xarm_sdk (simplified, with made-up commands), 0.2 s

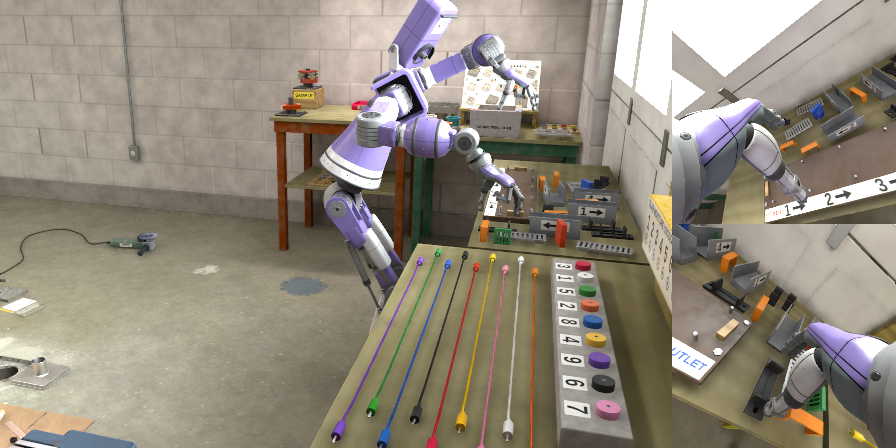R 390 -577 958, 0 -1 -100, 99 -15 0, 83, tips 15 -2 124, 24 95 126, 6 96 125, -10 40 66. L 478 -79 1186, 0 0 -100, -100 0 0, 96, tips 15 12 123, 24 -105 124, 6 -106 125, -10 -40 66. Base. Camera 186 -2444 1499, -14 94 -31, 99 15 0
right.set_servo_cartesian([390.1, -576.8, 957.9, -179.8, 0.4, 81.6])
right.set_gripper_position(731)
right.move_thumb(15.0, -2.0, 124.2)
right.move_index(23.9, 95.5, 125.6)
right.move_middle(6.0, 95.6, 125.3)
right.move_ring(-10.1, 40.2, 66.1)
left.set_servo_cartesian([478.4, -79.3, 1185.7, 180.0, 0.0, -90.0])
left.set_gripper_position(850)
left.move_thumb(15.1, 12.3, 123.0)
left.move_index(24.0, -105.5, 124.3)
left.move_middle(5.9, -106.2, 125.3)
left.move_ring(-9.7, -39.8, 65.9)
base.move(0.0, 0.0, 0.0)

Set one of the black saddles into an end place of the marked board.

right.set_servo_cartesian([391.0, -574.9, 943.1, -180.3, 0.3, 82.1])
right.set_gripper_position(732)
right.move_thumb(15.1, -2.0, 124.5)
right.move_index(23.8, 95.1, 125.5)
right.move_middle(6.0, 95.8, 125.3)
right.move_ring(-9.6, 40.1, 66.1)
left.set_servo_cartesian([478.5, -79.3, 1185.6, 180.0, 0.0, -90.0])
left.move_thumb(15.1, 12.0, 123.1)
left.move_index(24.1, -105.5, 124.3)
left.move_middle(6.0, -106.2, 125.3)
left.move_ring(-9.6, -39.8, 65.8)
